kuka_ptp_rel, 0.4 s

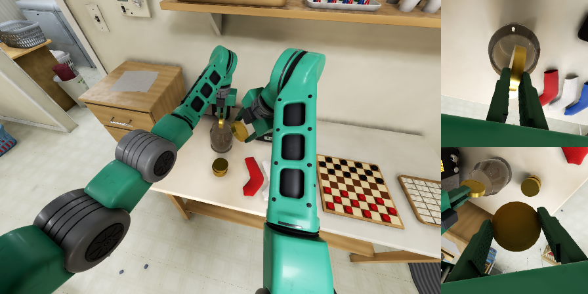R joints -34 62 27 25 157 120 20, 566 230 324, 5 41 -91, -37 -84 -40, 66. L joints 14 59 22 23 132 131 -31, 658 403 209, 0 0 -100, 52 -85 0, 14. Torso joints 422. Base. Camera 255 50 697, 45 40 -80, 67 -74 0

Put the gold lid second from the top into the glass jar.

R: GRIP(57.2)
L: PTP_REL {A1 -0.20, A2 -1.68, A3 -7.97, A4 2.63, A5 6.82, A6 -11.21, A7 7.04}
L: GRIP(0.0)
